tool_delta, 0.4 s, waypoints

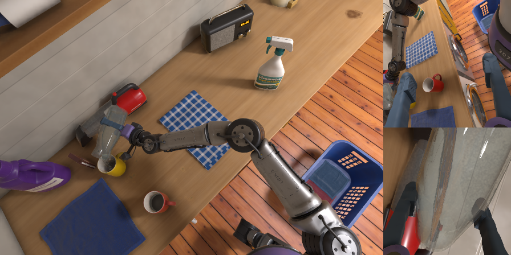R -386 747 305, -89 20 41, -16 -98 12, 82. L -106 519 -217, 47 60 64, 61 31 -73, 100. Camera 897, -9 93 36, 100 10 0

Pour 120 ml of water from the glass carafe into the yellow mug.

R500504499500500499478 L500501500
